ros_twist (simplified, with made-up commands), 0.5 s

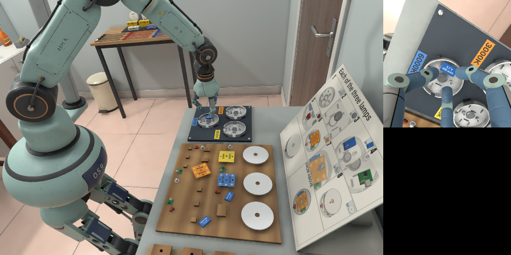R 419 279 57, -6 11 -99, 100 0 -6, 29, tips 0 -22 147, 20 11 147, -19 11 147. Base. Camera 582 -529 617, -23 76 -61, 97 18 -14

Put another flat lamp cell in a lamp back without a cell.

twist: {linear: {x: 0.001, y: 0.000, z: 0.024}, angular: {x: -0.13, y: -0.07, z: 0.00}}
gripper: {position: 0.029}
thumb: {thumb_x: 0.000, thumb_y: 0.000, thumb_z: 0.000}
index: {index_x: 0.000, index_y: 0.000, index_z: 0.000}
middle: {middle_x: 0.000, middle_y: 0.000, middle_z: 0.000}
cmd_vel: {linear: {x: 0.000, y: 0.000}, angular: {z: 0.000}}
